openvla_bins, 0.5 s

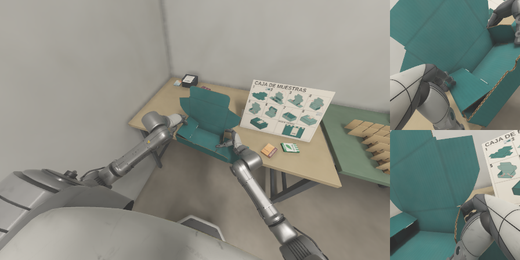R 150 42 781, -71 -1 70, 38 -85 37, 100, tips 9 -8 133, 25 105 136, 7 111 135, -12 111 132. L -95 -4 760, -1 45 89, -65 68 -35, 98, tips 9 7 134, 25 -109 135, -2 -106 135, -14 -105 132. Base. Camera 1439, 0 -65 -76

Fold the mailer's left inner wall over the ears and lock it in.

128 128 128 128 128 128 205 128 128 128 128 128 128 128 128 128 128 128 128 133 123 135 114 177 175 122 130 97 128 128 147 129 125 138 128 129 131 128 128 128 128
